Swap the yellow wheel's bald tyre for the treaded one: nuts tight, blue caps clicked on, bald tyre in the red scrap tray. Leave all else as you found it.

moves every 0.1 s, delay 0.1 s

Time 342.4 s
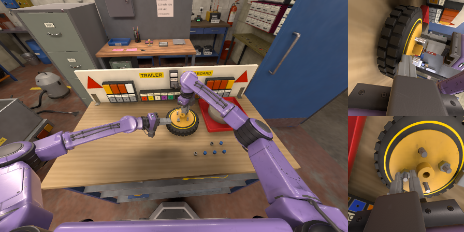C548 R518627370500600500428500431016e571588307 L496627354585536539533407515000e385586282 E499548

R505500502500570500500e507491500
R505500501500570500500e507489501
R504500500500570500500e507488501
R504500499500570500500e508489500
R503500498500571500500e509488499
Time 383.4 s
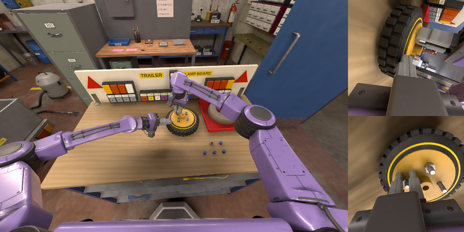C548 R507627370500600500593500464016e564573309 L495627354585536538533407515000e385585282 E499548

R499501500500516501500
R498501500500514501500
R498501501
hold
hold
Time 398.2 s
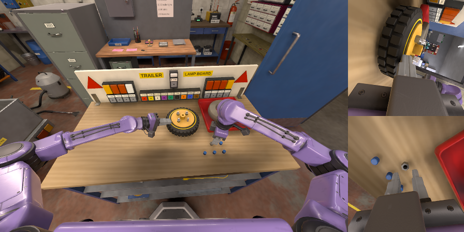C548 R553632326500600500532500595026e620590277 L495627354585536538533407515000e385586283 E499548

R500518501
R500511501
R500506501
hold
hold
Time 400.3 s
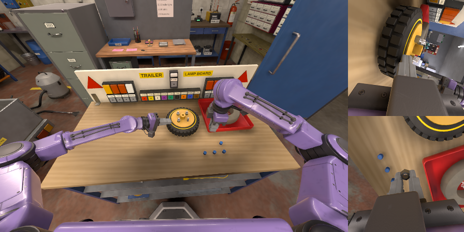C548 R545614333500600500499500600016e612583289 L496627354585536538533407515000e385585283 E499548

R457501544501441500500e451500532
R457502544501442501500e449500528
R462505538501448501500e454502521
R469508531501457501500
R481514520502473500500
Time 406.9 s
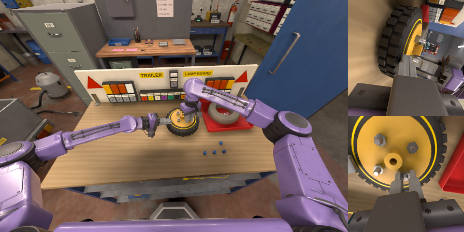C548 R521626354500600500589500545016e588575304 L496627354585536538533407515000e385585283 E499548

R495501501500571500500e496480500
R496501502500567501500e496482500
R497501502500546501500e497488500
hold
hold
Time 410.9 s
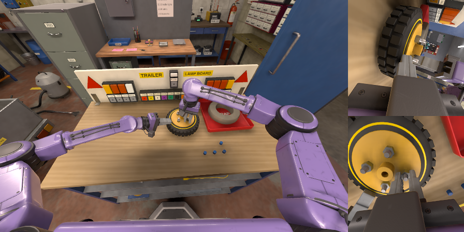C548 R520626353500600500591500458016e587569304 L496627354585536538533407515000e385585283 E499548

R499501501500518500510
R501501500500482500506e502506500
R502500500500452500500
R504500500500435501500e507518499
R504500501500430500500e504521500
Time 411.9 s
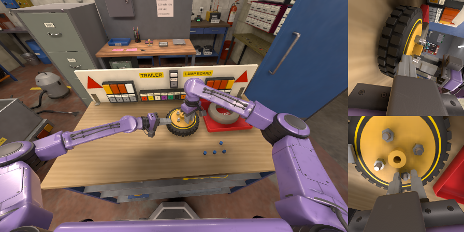C548 R522626354500600500579500561022e589577303 L495627354585536538533407515000e385585282 E499548

R502501505500429499500e495519500
R501501506500430500500e494518500
R500501506500429500500e493517500
R498501505500429500500e491518500
R498501505500433500500e491516500
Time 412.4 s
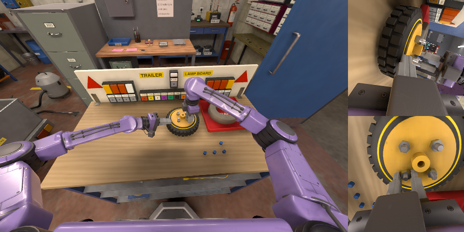C548 R522626356500600500468500595022e586586303 L496627354585536538533407515000e385585283 E499548

R498501503500454500500e493511500
R500501502500482500478
R501501500500519500500
R502501498500548500500e508488500
R502501497500565499500e508486500
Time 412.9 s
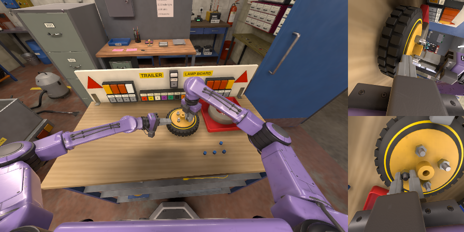C548 R522626356500600500438500578016e584590304 L496627354585536538533407515000e385585283 E499548

R501501497500570499500
R500501496500571500500e507483500
R499501496500571500500e506482500
R498501497500571500500e504483500
R497501497499571500500
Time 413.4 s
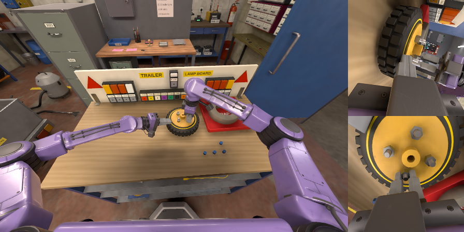C548 R522626355500600501531499595016e588582303 L496627354585536538533407515000e385585283 E499548

R496501498499571500500e500481501
R496501499500571500500e501482499
R496501500500571500500e499484500
R495501501500571501500e498482500
R495501502500571501500e495481501
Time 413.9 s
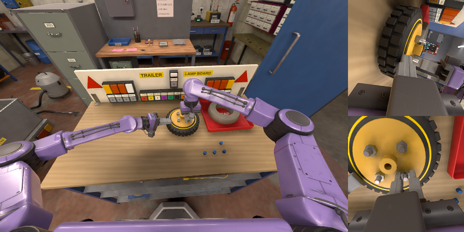C548 R521626353500600500599499513016e588573304 L496627354585536538533407515000e385585283 E499548

R496501502500567501500e496481500
R497501502500546500500e497490500
hold
hold
hold
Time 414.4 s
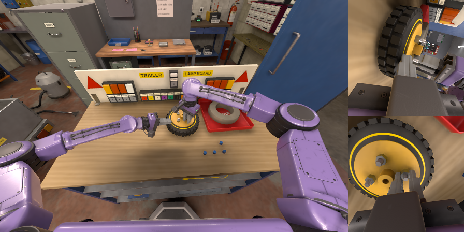C548 R519626354500600500574500433016e586567304 L495627354585536538533407515000e385585282 E499548

hold
R501501500500475501510
R503501499500450501506e506512499
R504501499500432500500e506517499
R503500500500428500500e504521500
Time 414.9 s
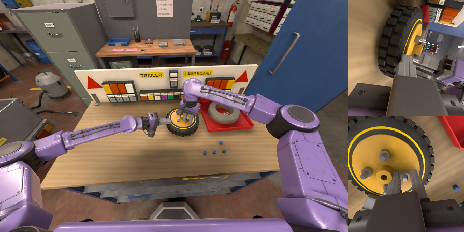C548 R520626353500600500594500465022e587568304 L495627354585536538533407515000e385585283 E499548

R504500502500429500500
R505501503500430500500e501519500
R505502504500430500500e501519499
R504501504500429499500e498519500
R502500505500429499500e496518500
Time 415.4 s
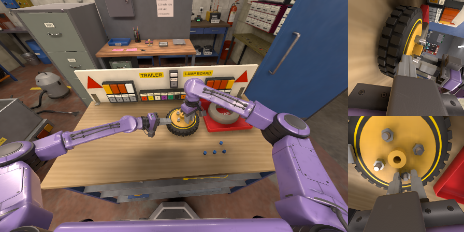C548 R522626354500600500572500569022e589577303 L495627354585536538533407515000e385585283 E499548

R501501505500429500500e495519500
R500501505500429500500e494518500
R500501505500429500500e493518500
R499501505500429500500e491518500
R499501505500433500500e491517500
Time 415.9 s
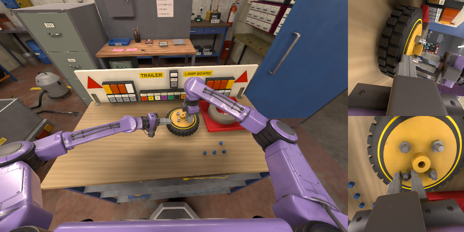C548 R522626355500600500468500595022e586586303 L496627354585536538533407515000e385585283 E499548

R498501504500454500500
R499501502501482500478
R501501500501519500500
R502501498500548500500e507489500
R502501497500566500500
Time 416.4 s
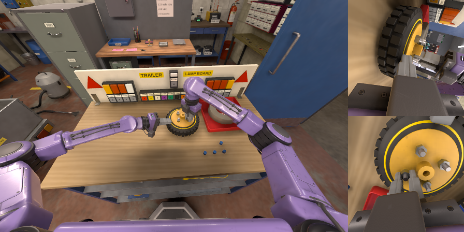C548 R522626356500600500431500573016e584589303 L496627354585536538533407515000e385585283 E499548

R501501496499571500500e508483500
R500501496499571500500e507481500
R499501496499571500500e505483500
R498501497500571500500e504482500
R497501497500571500500e501483501
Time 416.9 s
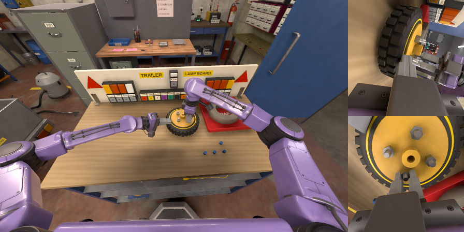C548 R522626354500600500542500591016e588581304 L495627354585536538533407515000e385585283 E499548

R496501498500571501500
R496501499500571501500e500482500
R496501500500571501500e498482501
R495501501499570500500e497483500
R496501502500570500500e495483501
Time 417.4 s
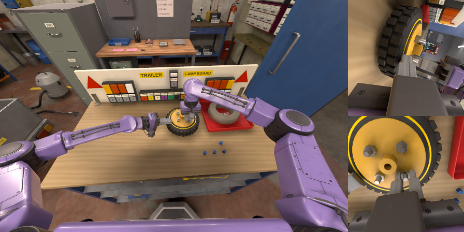C548 R521627353500600500600500501016e588573304 L496627354585536538533407515000e385585283 E499548

R496501502500567500500e496484500
R497501502500546500500
R499501502500518501510
R501501500500481501506
R503500500500452500500e505512499
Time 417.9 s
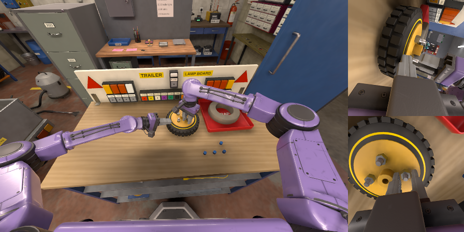C548 R519627354500600500577500436026e586567304 L496627354585536538533407515000e385585283 E499548

R503500500500435500500e504518500
R504500501500430500500e504522500
R505501501500429500500e502520500
R505501502500429500500e502520499
R504501503500429500500e501518499
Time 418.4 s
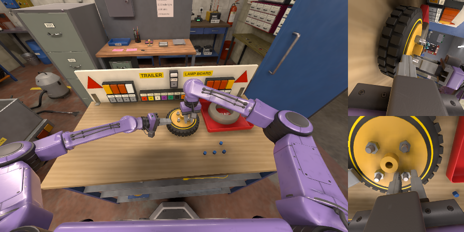C548 R521627353500600500595500532022e588574304 L495627354585536538533407515000e385585283 E499548

R503501504500429500500e498517500
R502501505500429499500e496517500
R502501506501430500500e496517500
R501501506500430500500e494518500
R500501505500429500500e493518500
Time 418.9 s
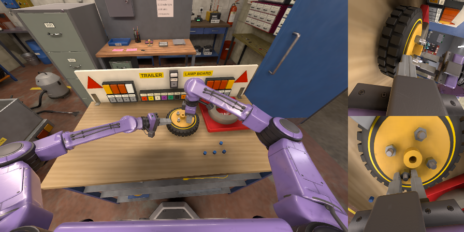C548 R522627355500600500524500597022e588583303 L496627354585536538533407515000e385585283 E499548

R498501505500429500500e491518500
R498501505501433500500e491517500
R498501503500454500500e493512500
R499501502500482500478
R501501500500519500500
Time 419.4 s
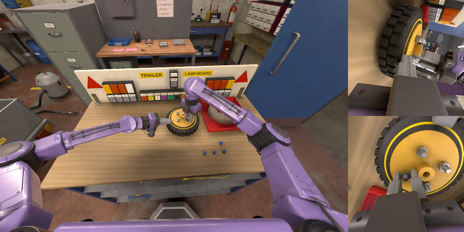C548 R522627356500600500427500568019e584590303 L496627354585536538533407515000e385585283 E499548

R502501499500548500500e508487500
R502501497500565500500e509484500
R501501497500570499500e507484500
R500501496500571500500
R499501496500571500500e506482500
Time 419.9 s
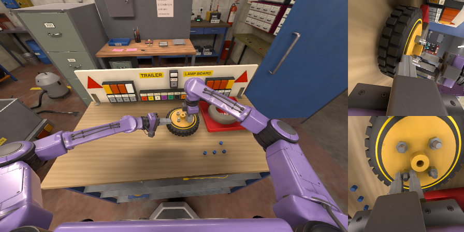C548 R522627355500600500498500600016e587585303 L495627354585536538533407515000e385585283 E499548

R498501497499571500500e504482500
R497501497499571500500e501482501
R497501498499571500500e500483501
R496501499499571500500
R496501500499571500500e497481501
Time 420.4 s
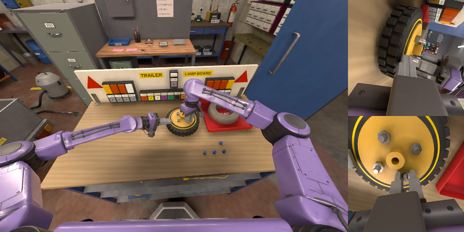C548 R521627353500600500589500545016e588577304 L496627354585536538533407515000e385585283 E499548

R495501501500571500500e496483501
R495501502500570500500e496482500
R496501502500566501500e495483501
R497501502500546501500e497487500
hold
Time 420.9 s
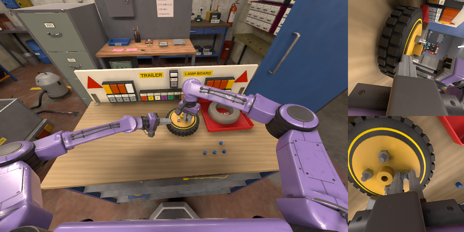C548 R519627354500600500581500442016e587568304 L496627354585536538533407515000e385585283 E499548

R499501501500506500500
hold
hold
R501501500500475500510e503509500
R503501499500449500506
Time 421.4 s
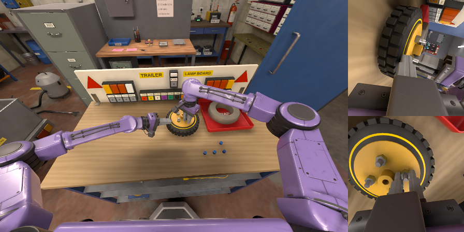C548 R519627354500600500575500434016e586566304 L495626354585536538533407515000e385585282 E499548

R504501499500432500500e507521499
R504500500500428500500e504521500
R504501502500429500500e503520500
R505501503500429500500e502519499
R504501504500429500500e501518499
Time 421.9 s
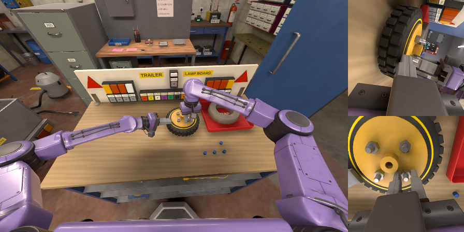C548 R521627353500600500598500521022e588574304 L496626354585536538533407515000e385585283 E499548

R504500504500429500500e497518501
R503501505500430499500e495518501
R502501505500430499500e495518500
R500501505500429500500e494518500
R499501505500429500500e493518500
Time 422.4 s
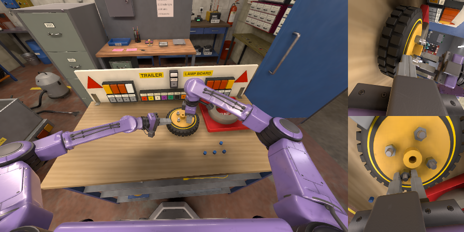C548 R522627355500600500513500599022e588583303 L496627354585536538533407515000e385585282 E499548

R499501505500429500500e491519500
R498501505500433500500e491516500
R498501504500454500500e493511500
R499501502500482500478
R501500500500519500500
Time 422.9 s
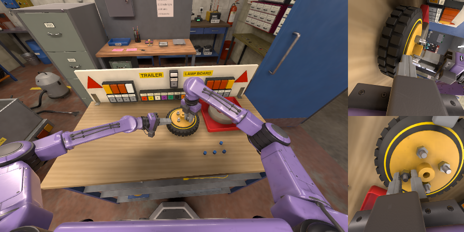C548 R522627356500600500429500570022e584590303 L496627354585536538533407515000e385585283 E499548

R502500499500548500500e507488500
R502500497500565500500
R501500497500570500500e508484500
R500500496500571500500
R500500496500571500500e506483500
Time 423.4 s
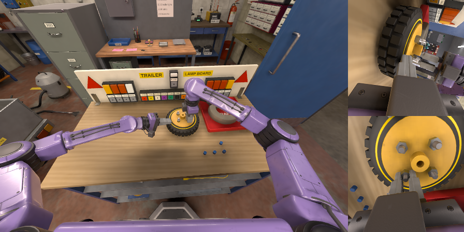C548 R522627355500600500498500600016e587585303 L495627354585536538533407515000e385585283 E499548

R499500497499571500500e504483500
R498500497499571500500
R497500498499571500500e500481501
R496500498499571500500
R496500499499571500500e499483500
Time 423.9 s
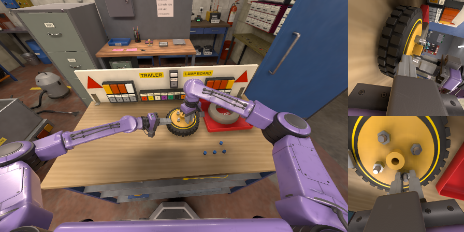C548 R521627354500600500589500545016e589577304 L496627354585536538533407515000e385585283 E499548

R496500500500571500500e498483500
R496501501500571500500e495483501
R496501502500566500500e494483501
R497500502500546500500e496487500
R499500501500518500510
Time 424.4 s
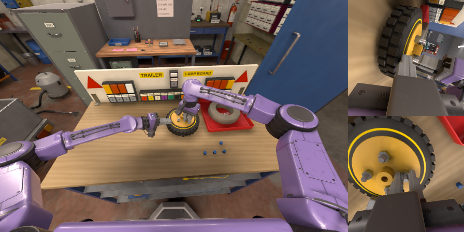C548 R520627354500600500581500442016e587568304 L496627354585536538533407515000e385585283 E499548

R501500500500481500506
R502500499500452500500e504514500
R503501499500435500500
R504501501500430500500e504521500
R505501502499429500500e503520500
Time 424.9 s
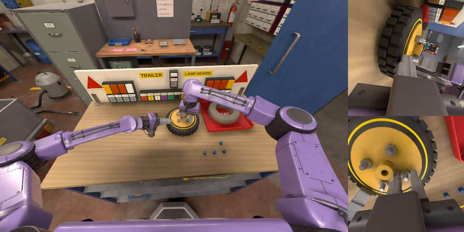C548 R520627353500600501599500487022e588571304 L496627354585536538533407515000e385585283 E499548

R505501503499429500500e501521500 Le502499502
R504501504500429500500e501519499
R503501504500429500500e498518500
R502501504500429500500e497517500
R502501505500429500500e497518499
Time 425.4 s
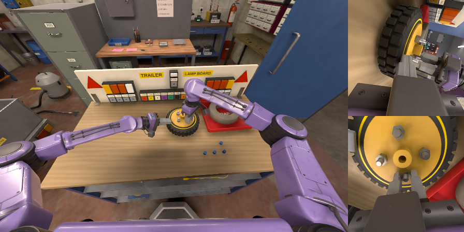C548 R522627354500600500554500584022e588579303 L495626354585536538533407515000e385585283 E499548

R501501505500429500500e494518500
R500501505500430500500e493517500
R498501505501430500500e491519500
R498501505501433500500e491517500
R498501504500454500500e493511500
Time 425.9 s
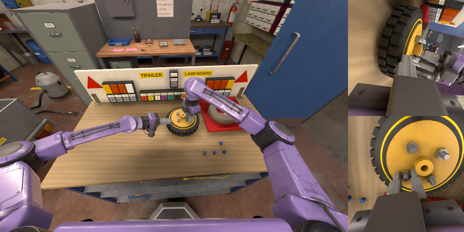C548 R522627356500600500458500591022e586587303 L496627354585536538533407515000e385585282 E499548

R500501502500482499478e497504500
R501500500500519500500
R502501498500547500500e508487500
R502501497500565500500e509484500
R501501497500570500500
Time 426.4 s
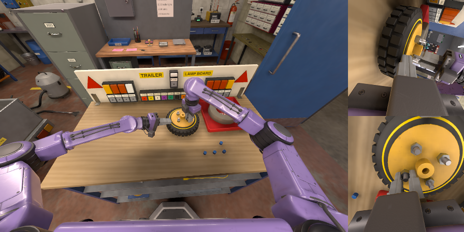C548 R522627356500600500455500589016e585588303 L495627354585536538533407515000e385585283 E499548

R500501496500571500500e507483500
R499501496500570500500e504483501
R498501497499570500500e502484501
R497501497499570500500
R497501498499571500500e500483501
